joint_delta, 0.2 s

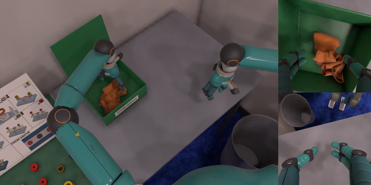R joints 119 66 -63 113 106 -100 -32, 453 -133 151, 0 2 -100, -32 95 2, 30, tips 0 -24 146, 12 23 147, -12 23 147. L joints 125 66 -91 76 -76 86 -103, 619 263 89, 2 2 -100, -75 -66 -3, 90, tips 0 54 146, 12 -53 147, -12 -53 147. Torso joints 356. Base. Camera 4 190 1042, 49 -3 -87, -17 -98 -6

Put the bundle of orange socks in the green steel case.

R500500500501500500500499t500500500i500501500m500500500 L472500498517484465517500t500501499i500500500m500500500
